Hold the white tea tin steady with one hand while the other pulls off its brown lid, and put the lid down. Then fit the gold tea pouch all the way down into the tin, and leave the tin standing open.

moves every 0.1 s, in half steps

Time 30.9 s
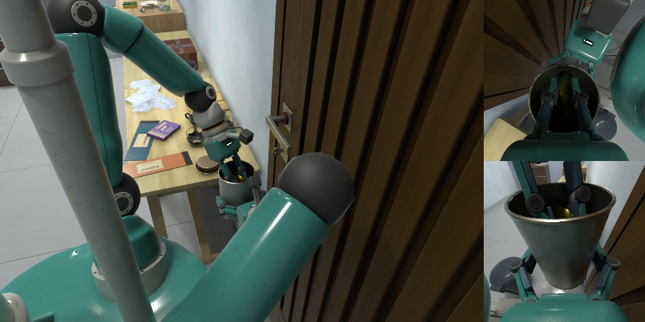C538 R495656406460526588591500541085e521575325 L497644403538586465432500427023e428544402

hold
hold
hold
L498494499
L498490499
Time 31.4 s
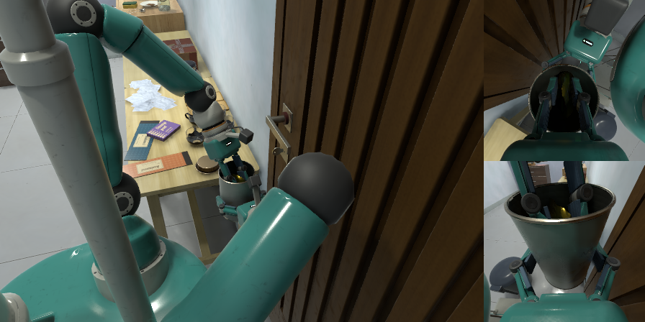C538 R495656406460526588591500541085e521575325 L497644403538586465432500427024e428544402

L500482500
L500474500
L500460500
L498442499
L498434499
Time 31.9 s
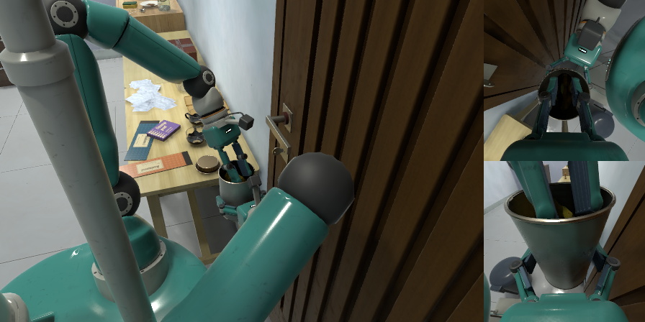C538 R495656406460526588591500541085e521575325 L497633403538586465432500426024e423543398

L498436499
L500448500
L500464500
L500480500
hold
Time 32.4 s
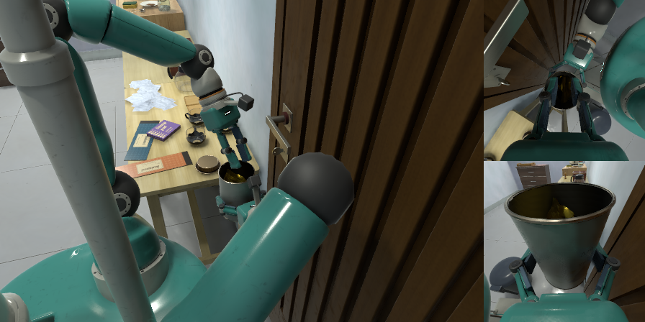C538 R495656406460526588591500541085e521575325 L497623403538586465432500427024e417543394

hold
hold
hold
L496500502498500499540
L492502507498500496540
L486504512495500494540
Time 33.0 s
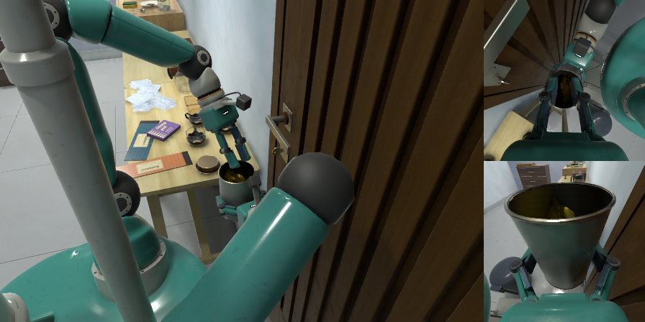C538 R495656406460526588591500541085e521575325 L496624404540584464432500427028e417543394

L479508517490500490540
L471514525485500486540
L464518531485500483540
L462522534482500481538
L463526532481500478500
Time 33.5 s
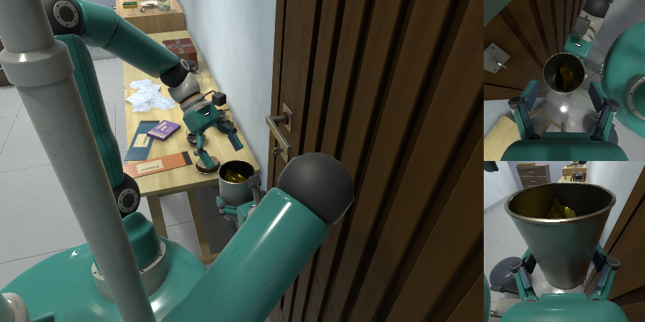C538 R495656406460526588591500541085e521575325 L488629412552571452432499426092e421543395

L483534515485500481500
L506540492488500486500
L524538475492502491500
L530534470
L530530470498500499500
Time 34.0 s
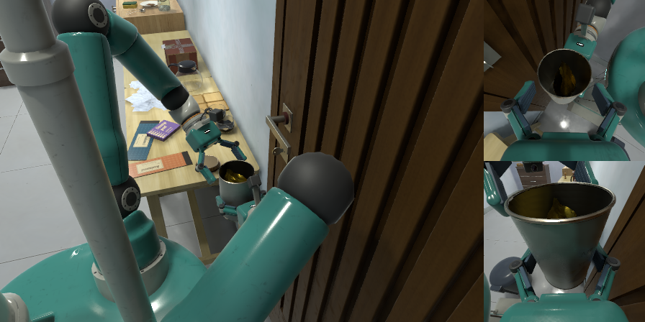C538 R495656406460526588591500541085e521575325 L492640408558561446432500427096e427546407

L525524474
L519518482
L512512487
hold
hold
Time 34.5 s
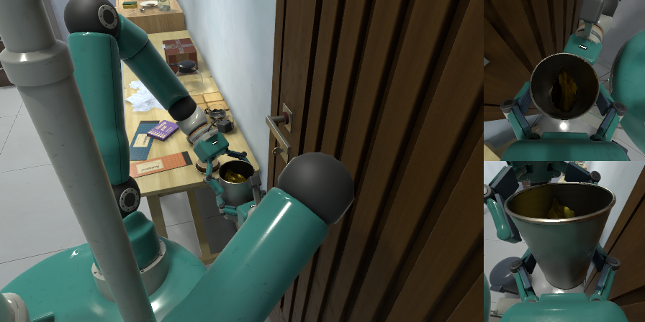C538 R495656406460526588591500541085e521575325 L496644404558561446432500427096e431548411

hold
L500498500498500499500
hold
hold
L499496502501500498460
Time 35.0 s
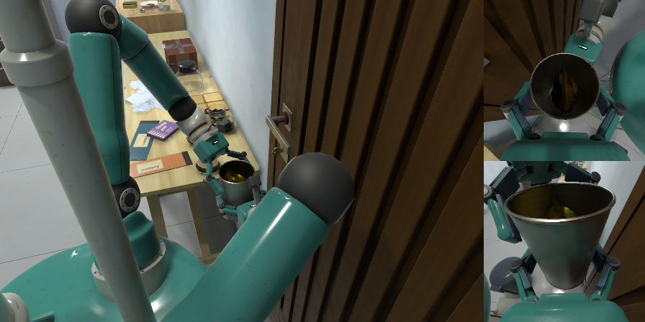C538 R495656406460526588591500541085e521575325 L496644404559560446432500427096e431548411

L499496502501500498460
L500498500500500500460
L500498500500500500460
L500498500500500500460
L500498500500500500490
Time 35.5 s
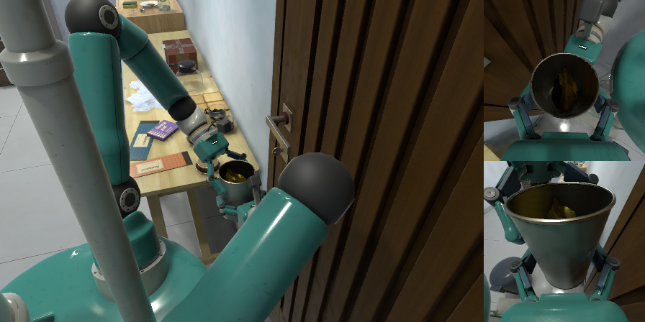C538 R495656406460526588591500541085e521575325 L496644405559560446432500427086e431548411

L500498500500500500490
L500498500500500500490
hold
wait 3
R498498499500500500511
hold
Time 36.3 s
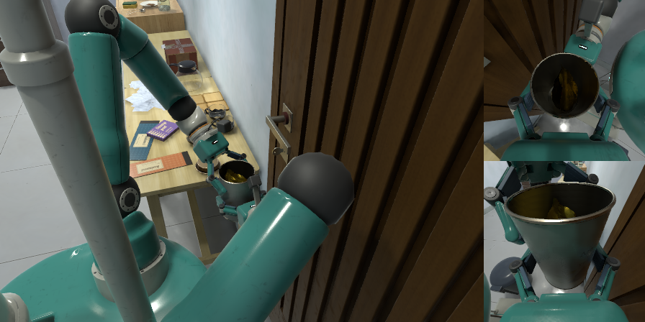C538 R495656406460526588591500541085e521575325 L496644405559560446432500427086e431548411

hold
hold
hold
hold
hold
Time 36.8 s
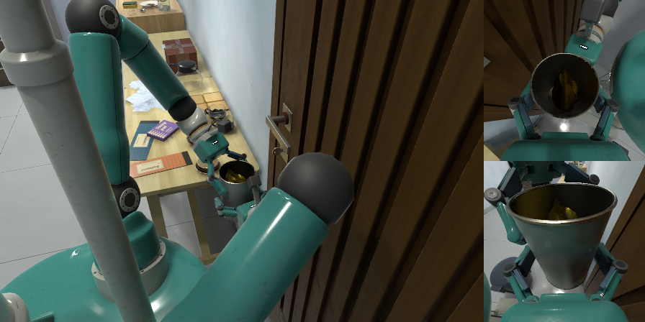C538 R495656406460526588591500541096e521575325 L496644405559560446432500427086e431549411

hold
R501496496 L496496505
R504494488 L492496514
R510490477 L487498530500498500500
R516486462 L482500549500496500500
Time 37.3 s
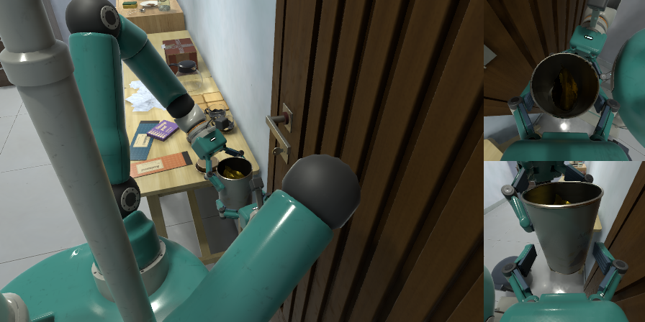C538 R497655402460526588591500541096e522574323 L494644409559560446433500426086e431549412

R523482447 L485504569500488500500
R530478435 L490510586500478500500
R532476429 L497514596500472500500
R531476426 L502516602502468501500
R529478432 L504518606502464501500
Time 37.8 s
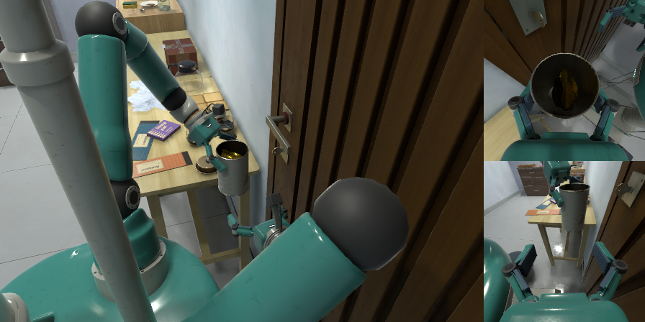C538 R505649384461526588591500541096e528569306 L493648435570560461452500412086e431554420

R526482442 L504518606500462500500
R520486457 L504518606500462500500
R512490471 L504516606502462501500
R505494484 L506516605503462500500
L504518606501462498500
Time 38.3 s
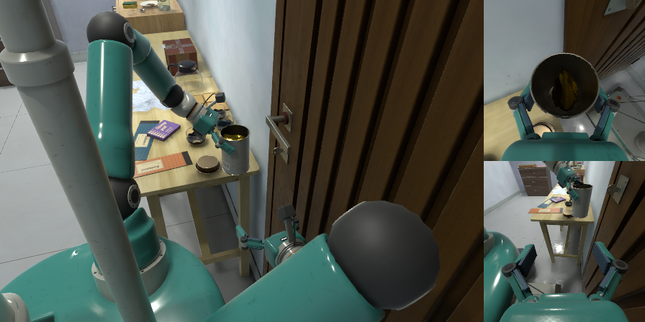C538 R509647375461526588591500541096e530566295 L494653463579560487484500401086e431561429

L504518606500464500500
L504520604500464500500
L505528589502468501500
L506544568503476500500
L506550542501484498500
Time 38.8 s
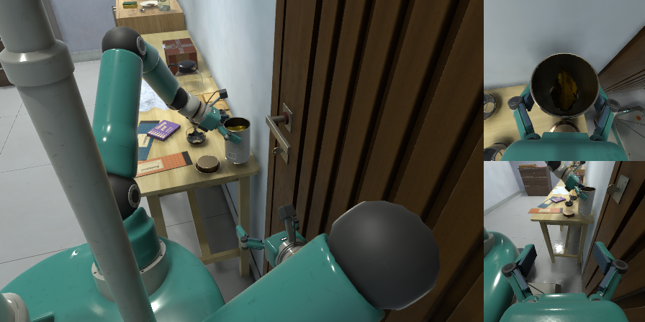C538 R509647375460526588591500541096e530566295 L495665488580560509512500401086e433573440

L504546518500492500500
L503534502
L503520500
L501510498
hold
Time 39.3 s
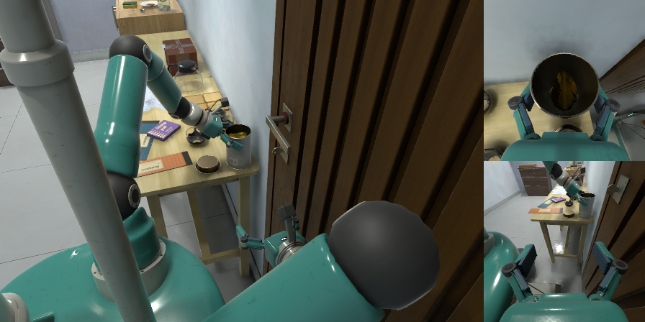C538 R509647375460526588591500541096e530566295 L496670488579560510513500401086e434577442

hold
hold
hold
hold
hold
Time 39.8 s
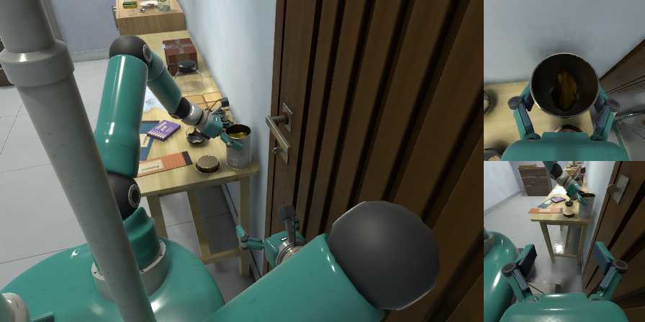C538 R509647375460526588591500541096e530566295 L496670488579560510513500401086e434577442

hold
hold
hold
hold
hold
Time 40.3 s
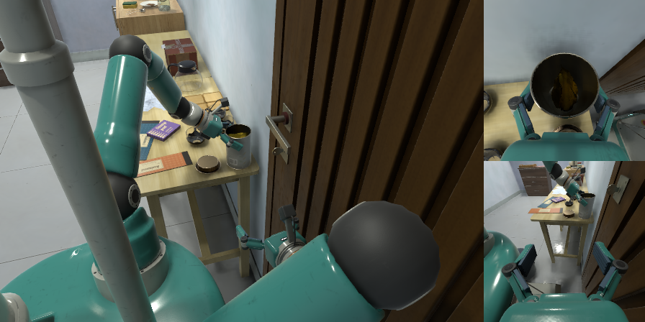C538 R509647375460526588591500541096e530566295 L496670488579560510513500401086e434577442

hold
hold
hold
L500498500500500500500
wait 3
L500498500500500500510
hold
hold
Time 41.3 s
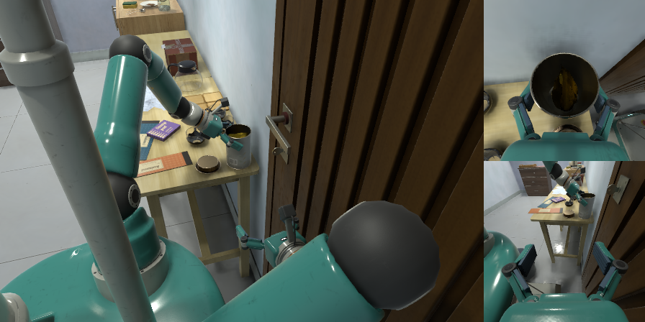C538 R509647375460526588591500541096e530566295 L496670488579560510513500401091e434577442

hold
hold
hold
hold
L494494498
L485490496
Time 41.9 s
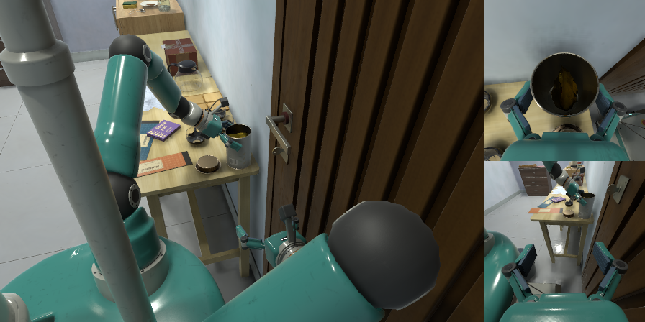C538 R509647375460526588591500541096e530566295 L495670488579560510513500401096e434577442

L471480495
L459468494
L449452494499500504500
L443440492500500507500
L439432491498502509500
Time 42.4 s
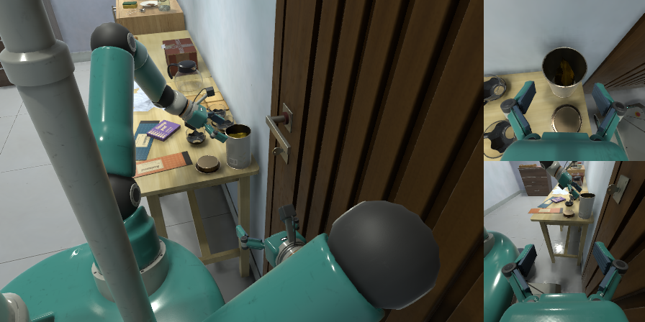C538 R509647375460526588591500541096e530566295 L483658486577563510513500401096e428568435

L440430492499502512500
L446436494499500512500
L455446493498500509500
L468462496498500506500
L481476498499500504500
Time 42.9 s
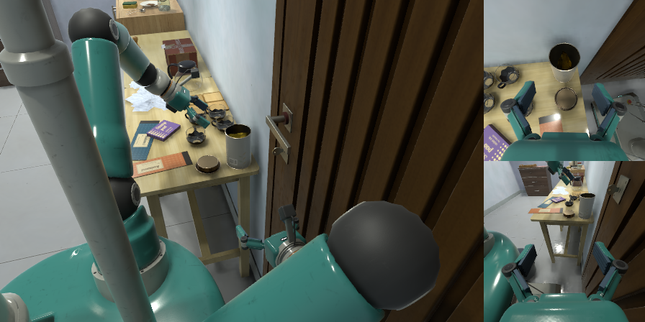C538 R509647375460526588591500541096e530566295 L471644485572569510513500401096e424558425

L490488500
hold
hold
hold
hold
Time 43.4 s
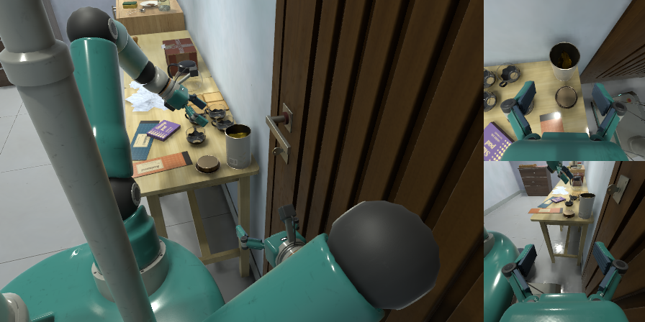C538 R509647375460526588591500541096e530566295 L470644485571569509513500401096e424557424

hold
hold
hold
hold
hold
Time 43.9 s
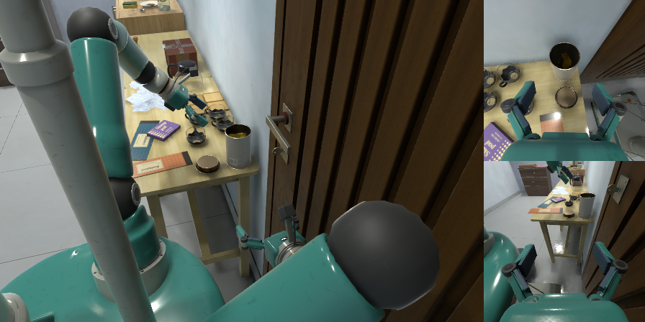C538 R509647375460526588591500541096e530566295 L470644485571569509513500401096e424557424

done
